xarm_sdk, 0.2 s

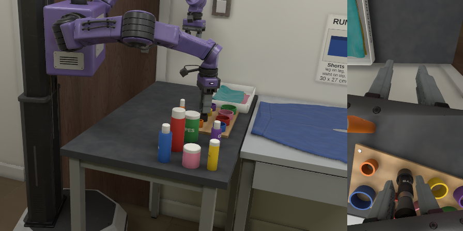R 545 -194 63, 0 0 -100, -20 98 0, 36. L 517 244 212, 0 0 -100, -88 47 0, 40. Base. Camera 367 -1539 517, 5 94 -34, 100 -2 7
right.set_servo_cartesian([544.7, -194.0, 62.6, 179.8, 0.3, -168.3])
right.set_gripper_position(329)
left.set_servo_cartesian([517.5, 244.4, 212.0, -179.8, 0.0, -118.0])
left.set_gripper_position(362)
base.move(0.0, 0.0, 0.0)

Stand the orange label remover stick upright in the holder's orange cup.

right.set_servo_cartesian([543.8, -194.0, 85.3, 179.8, 0.3, -168.3])
left.set_servo_cartesian([517.3, 244.4, 212.1, -179.8, 0.0, -118.0])
